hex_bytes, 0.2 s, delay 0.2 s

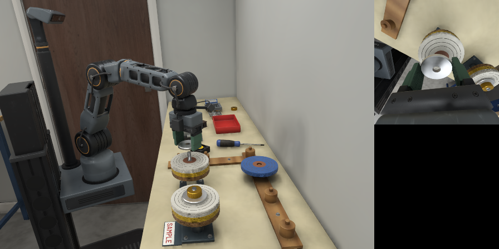R -26 370 823, 0 100 0, 74 0 -67, 63. Base. Camera 535, -3 35 94, 100 8 0

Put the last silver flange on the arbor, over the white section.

7F78067FD800800800668800800800
